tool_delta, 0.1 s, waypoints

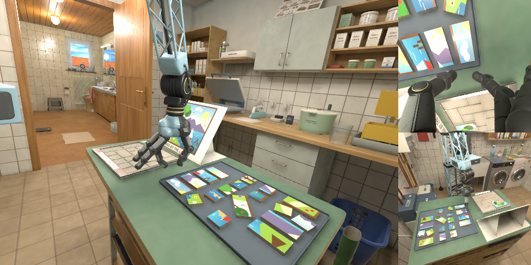R -75 286 627, 0 100 0, -90 0 -43, 33, tips 0 -29 176, 30 125 156, 0 27 178, -30 125 156. Base. Camera 363, 2 26 97, 100 -8 0

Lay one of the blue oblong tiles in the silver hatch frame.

R561495520500500472501t500500500i500501499m500500500r500501499 B500500500
